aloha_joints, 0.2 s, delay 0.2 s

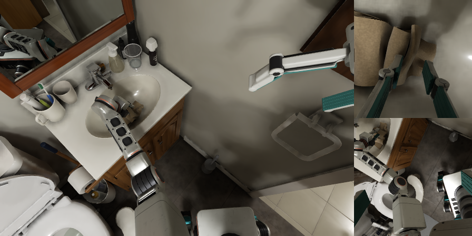R joints 159 1 -105 66 -64 107 -139, 405 83 1396, 23 24 -94, -13 -95 -28, 144. L joints 49 9 31 56 155 100 -14, 742 485 761, 44 -17 -88, 64 -63 44, 36. Torso joints 272. Camera 239 298 1669, 44 -7 -90, -6 -100 4
[0.853, 0.158, 0.545, 0.981, 2.699, 1.745, -0.240, 0.25, 2.782, 0.012, -1.834, 1.155, -1.122, 1.871, -2.429, 1.00, 0.272]

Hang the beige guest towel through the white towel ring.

[0.916, 0.144, 0.629, 0.791, 2.694, 1.555, -0.212, 0.25, 2.784, 0.011, -1.834, 1.152, -1.123, 1.874, -2.431, 1.00, 0.271]
